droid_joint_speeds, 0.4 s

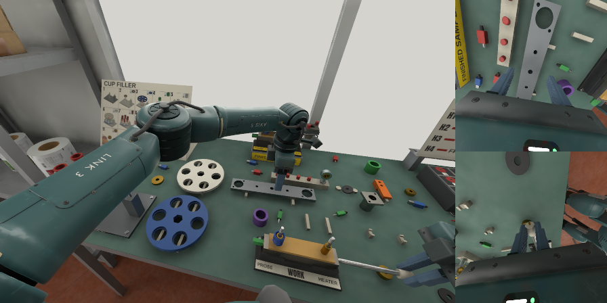R joints 95 86 -109 121 -81 68 121, 341 -321 50, 0 31 -95, -100 1 0, 17. L joints 92 -5 -102 51 -81 82 -33, 544 -48 75, 0 0 -100, -100 -4 0, 67. Torso joints 401. Base. Camera 114 19 484, 78 17 -60, 22 -98 0

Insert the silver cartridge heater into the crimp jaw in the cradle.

[-0.01, -0.03, 0.00, 0.02, -0.01, -0.02, 0.05, 1.00, 0.00, 0.00, 0.00, 0.00, 0.00, 0.00, 0.00, 0.39, 0.000, 0.000, 0.000, 0.000]
